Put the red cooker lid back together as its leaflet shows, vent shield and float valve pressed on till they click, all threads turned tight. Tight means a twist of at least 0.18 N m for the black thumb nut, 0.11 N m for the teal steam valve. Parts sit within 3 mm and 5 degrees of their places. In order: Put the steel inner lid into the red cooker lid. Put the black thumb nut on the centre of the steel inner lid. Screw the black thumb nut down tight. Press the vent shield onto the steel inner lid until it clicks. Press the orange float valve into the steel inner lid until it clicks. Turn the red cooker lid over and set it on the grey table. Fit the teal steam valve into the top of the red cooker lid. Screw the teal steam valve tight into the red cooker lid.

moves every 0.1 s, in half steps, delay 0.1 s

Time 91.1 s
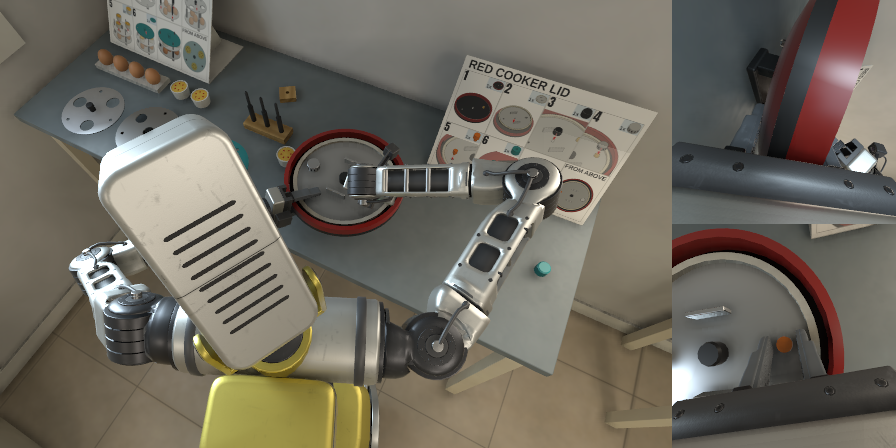C563 R519714382519587546592500461029e575646339 L482722382585528544525404513045e371699325

R500494500
R500468500
R500436500498500501500
R499408498491498501500
R501392497484494501540
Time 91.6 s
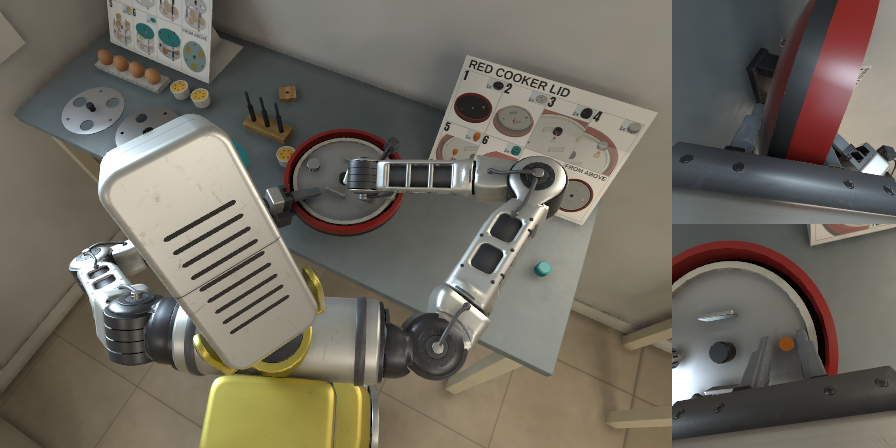C563 R519707382519587545592500461029e576642338 L482722382585528544525404513045e371699325

R501388497479490504540e506452477
R508392502477490506539e504456478
R531402513476490507500 L500496500
R554420527476490507500 L500490500
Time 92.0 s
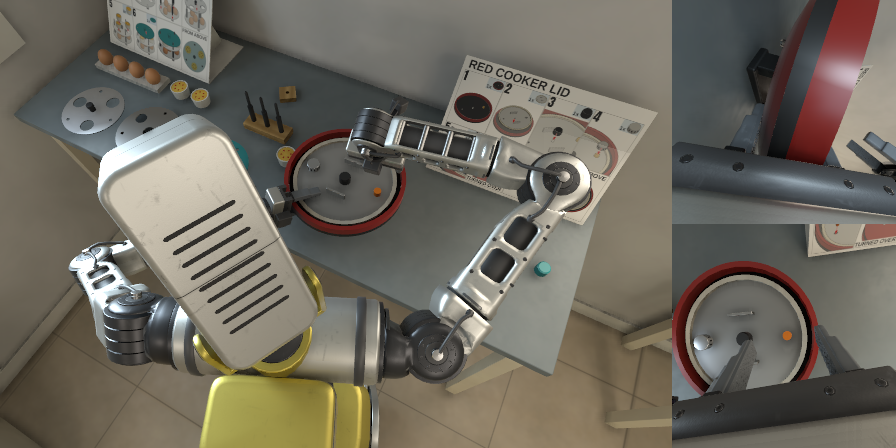C563 R520684382514593534594497467070e577632333 L482722382585528544525404513045e371699325

R577452540476488507500 L500478500497500507500
R592478547477488506500 L499464498496502512500
R597494548477488506500 L497450499492502517500
R598500550477488506500 L501438502492500520500
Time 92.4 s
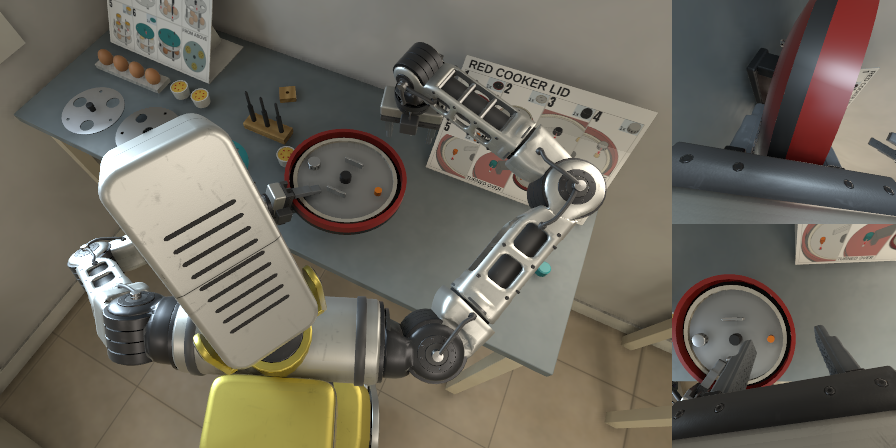C563 R535672390507598517597498475070e581633330 L482719382583537542533407517045e371696327

R595500549480490506500 L504426502490500521500e513450549
R588500545484492506500 L507410503490500521500e521440556
R569500535492494503500 L508408504488500525500e537434562
R547502524497496499500 L510410508487500528500e548432562
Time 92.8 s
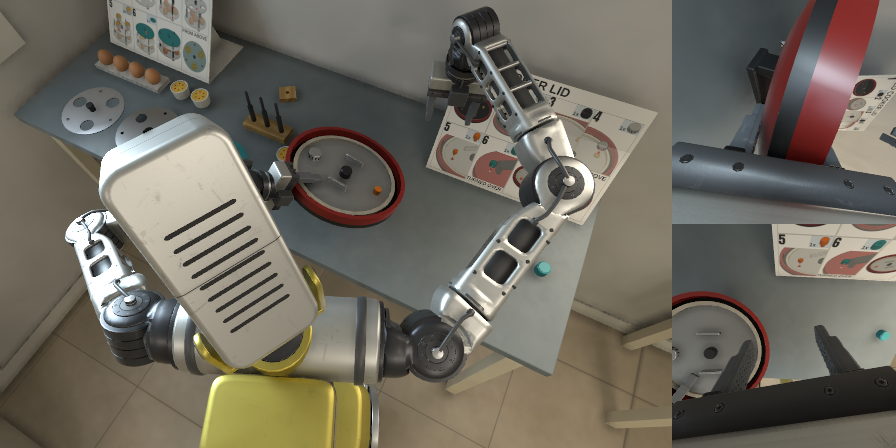C563 R556671400500600501599500483070e578635333 L481706382570562535555421529045e375684340

R524500511 L513418508487500528500e557432556
R507500503 L514422510489500527500e561430548
R500500500 L514428510489500527500e568430541
L515436512488498525500e564430532
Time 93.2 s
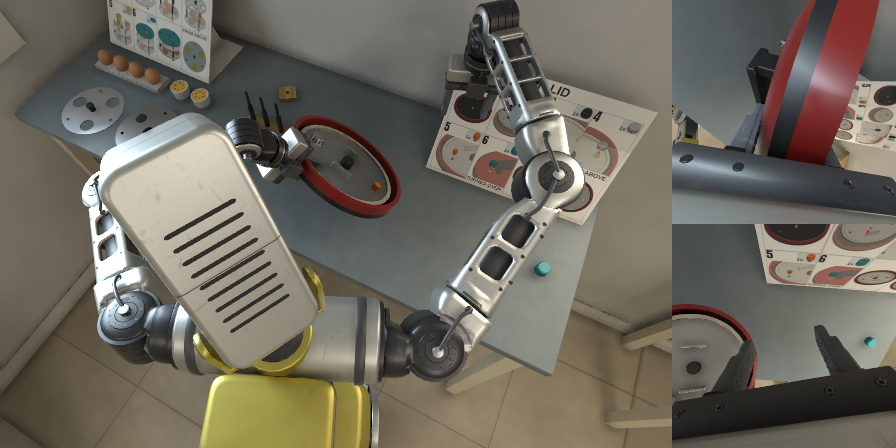C563 R563672403500600500599500485070e576636335 L483690383549584524575445538045e390667353

L516450509490498521500
L512460507494500516500
L508470504498500511500
L505480504499500506500
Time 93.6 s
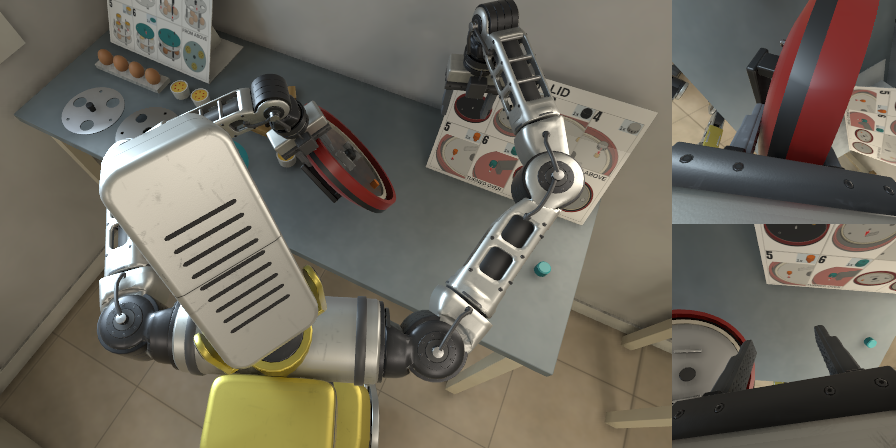C563 R563672404500600500599500485070e576636335 L486681384530594514584467542045e404654359

hold
L502492499
hold
hold
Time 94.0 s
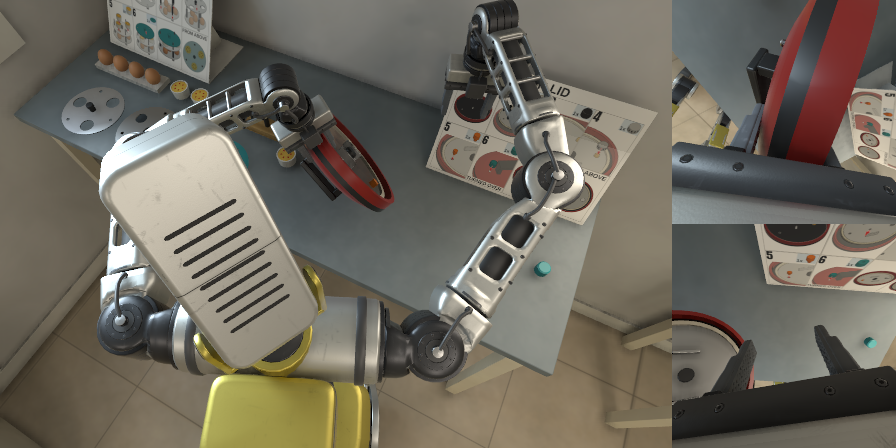C563 R562672404500600500599500485070e576636335 L487679385526596513586471543045e408652359

L498492501505506497500
L498492504506514498500
L497492507510526501500
L497492509513538501500
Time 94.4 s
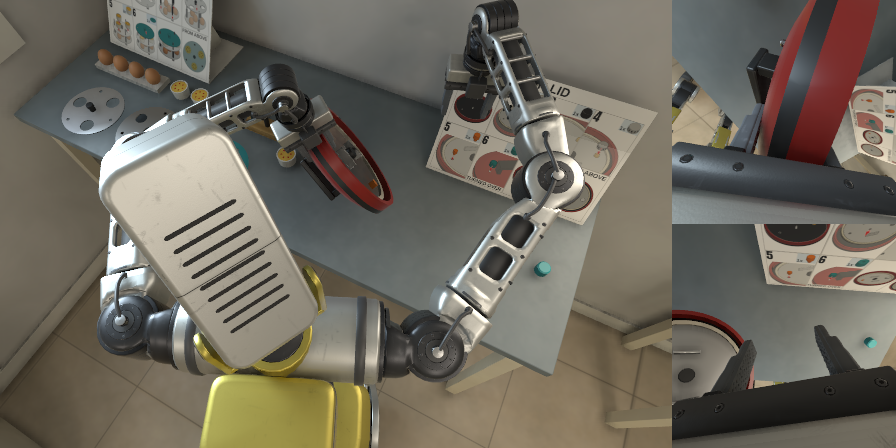C563 R562672404500600500599500485070e576636335 L487679385526596513588471538045e408652359

L497490514517550503500
L498490518519560504500
L502490521523570506500
L504488521524578508500
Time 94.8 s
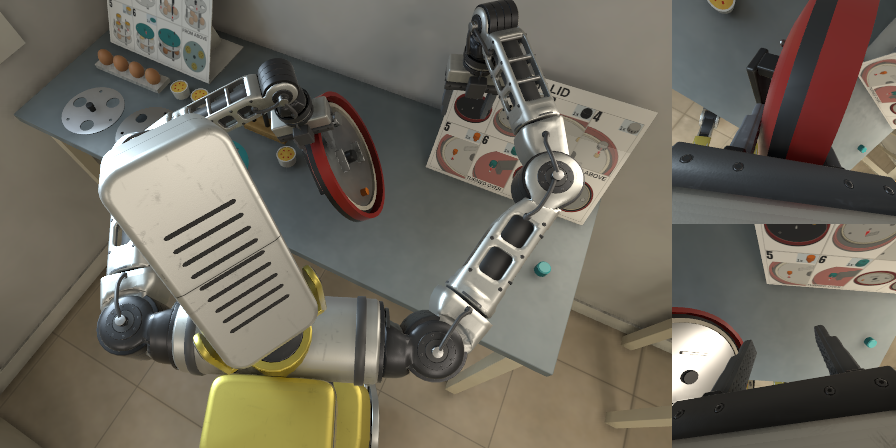C563 R562672404500600500599500485070e576636335 L486679388526596513597474500045e408651359

L509486521526584509500
L512484521527588508500
L517484518527592508500
L520484516528596510500
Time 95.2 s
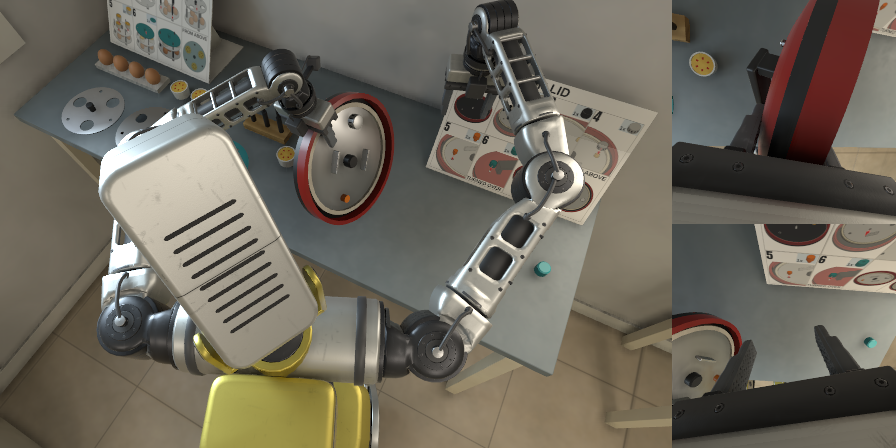C563 R563672404500600500599500485070e576636335 L488678393526596514578488438045e411650360

L523484509528598510500
L523484506527596508500
L522484500531592506500
L517486493533590502500
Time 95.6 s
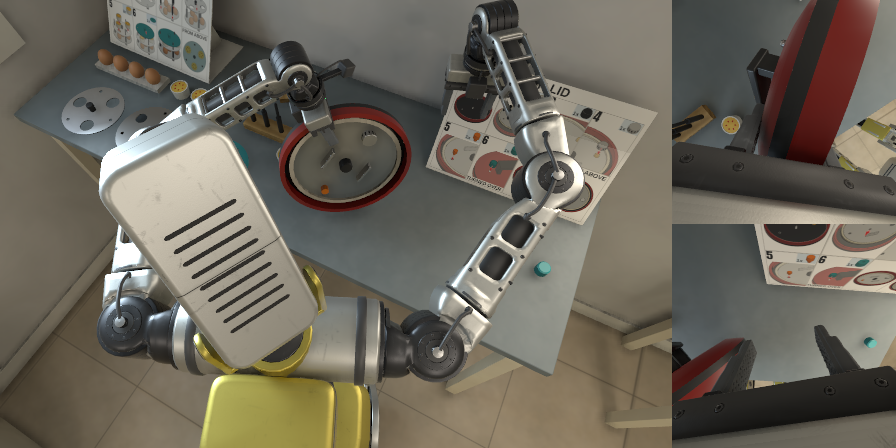C563 R563672404500600500599500485070e576636335 L493676396527595514516510402045e416649360

L512486485535584498500
L507488481536576493500
L500490478540568488500
L493492476542560487500
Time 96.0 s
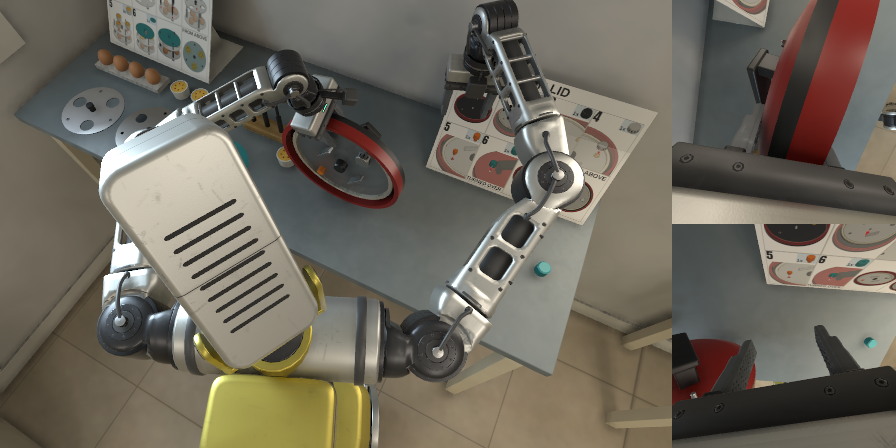C563 R563672404500600500599500485070e576636335 L496675394538590520455537419045e412651360

L488494474542548484500
L486496476540536478500
L483500478535524474500
L479502480530514470500
